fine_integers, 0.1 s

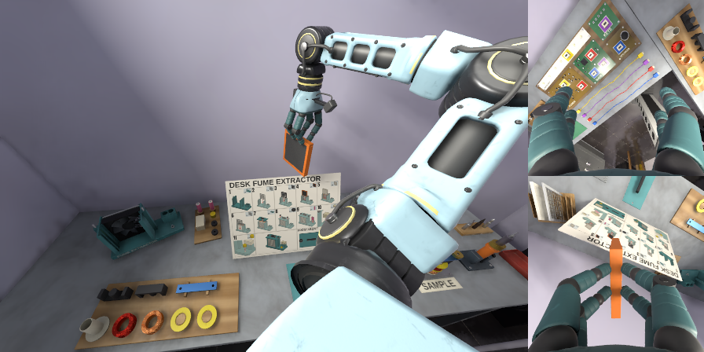R 309 -516 422, 0 0 -100, 37 93 0, 10, tips 19 -13 130, 19 13 131, -19 13 131, -19 -13 130. L 395 386 385, 0 0 -100, 0 -100 0, 112, tips 19 66 131, 19 -66 131, -19 -66 131, -19 66 131. Base. Head -52 40. Camera 103 -68 673, 47 -60 -64, -79 -62 0
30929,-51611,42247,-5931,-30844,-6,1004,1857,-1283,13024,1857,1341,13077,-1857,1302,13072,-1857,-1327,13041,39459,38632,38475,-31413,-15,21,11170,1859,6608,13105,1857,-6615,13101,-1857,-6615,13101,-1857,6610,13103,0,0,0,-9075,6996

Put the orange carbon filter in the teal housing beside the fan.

31014,-51587,42254,-5929,-30838,8,0,1856,117,12399,1857,-964,11933,-1857,-970,11888,-1857,888,11919,39541,38654,38435,-31409,-14,25,11170,1859,6608,13105,1857,-6615,13101,-1857,-6615,13101,-1857,6610,13103,720,-374,879,-9059,6999
